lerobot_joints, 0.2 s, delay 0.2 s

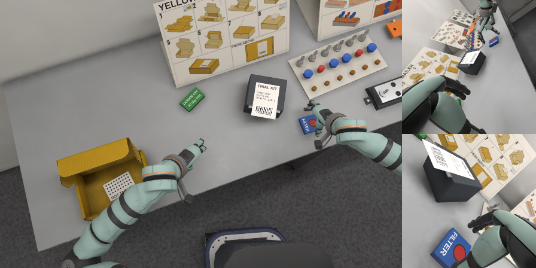R joints 51 51 -49 104 63 -79 69, 543 -178 891, 0 0 -100, 98 21 0, 78, tips 13 -6 105, 18 85 106, 3 85 105. L joints 31 65 -15 131 94 -87 41, 422 213 1000, 5 -3 -100, -76 64 -5, 73, tips 12 3 105, 18 -82 105, 3 -82 105. Torso joints 261. Base. Camera 230 204 1932, 27 -2 -96, -8 -100 0
{"right_j1.pos": 50.7, "right_j2.pos": 51.5, "right_j3.pos": -48.6, "right_j4.pos": 103.9, "right_j5.pos": 62.9, "right_j6.pos": -79.0, "right_j7.pos": 69.1, "right_grip.pos": 97, "right_thumb_x.pos": 12.7, "right_thumb_y.pos": -6.4, "right_thumb_z.pos": 104.5, "right_index_x.pos": 17.9, "right_index_y.pos": 84.7, "right_index_z.pos": 105.7, "right_middle_x.pos": 3.2, "right_middle_y.pos": 84.7, "right_middle_z.pos": 105.4, "left_j1.pos": 30.8, "left_j2.pos": 64.6, "left_j3.pos": -14.5, "left_j4.pos": 130.7, "left_j5.pos": 93.8, "left_j6.pos": -87.2, "left_j7.pos": 40.6, "left_grip.pos": 90, "left_thumb_x.pos": 12.3, "left_thumb_y.pos": 3.0, "left_thumb_z.pos": 104.7, "left_index_x.pos": 17.6, "left_index_y.pos": -82.1, "left_index_z.pos": 105.0, "left_middle_x.pos": 3.3, "left_middle_y.pos": -82.4, "left_middle_z.pos": 105.5, "t1.pos": 260.6, "forward.pos": 0.0, "left.pos": 0.0, "turn_left.pos": 0.0}

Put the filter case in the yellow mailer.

{"right_j1.pos": 48.3, "right_j2.pos": 49.9, "right_j3.pos": -49.6, "right_j4.pos": 101.5, "right_j5.pos": 58.7, "right_j6.pos": -76.1, "right_j7.pos": 68.2, "right_grip.pos": 97, "right_thumb_x.pos": 12.7, "right_thumb_y.pos": -6.9, "right_thumb_z.pos": 104.7, "right_index_x.pos": 17.8, "right_index_y.pos": 85.5, "right_index_z.pos": 105.7, "right_middle_x.pos": 3.2, "right_middle_y.pos": 85.2, "right_middle_z.pos": 105.3, "left_j1.pos": 30.9, "left_j2.pos": 64.6, "left_j3.pos": -14.6, "left_j4.pos": 130.7, "left_j5.pos": 93.8, "left_j6.pos": -87.2, "left_j7.pos": 40.6, "left_grip.pos": 91, "left_thumb_x.pos": 12.2, "left_thumb_y.pos": 3.3, "left_thumb_z.pos": 104.7, "left_index_x.pos": 18.1, "left_index_y.pos": -82.5, "left_index_z.pos": 105.2, "left_middle_x.pos": 3.3, "left_middle_y.pos": -82.4, "left_middle_z.pos": 105.5, "t1.pos": 260.5, "forward.pos": -0.1, "left.pos": -0.1, "turn_left.pos": 0.0}
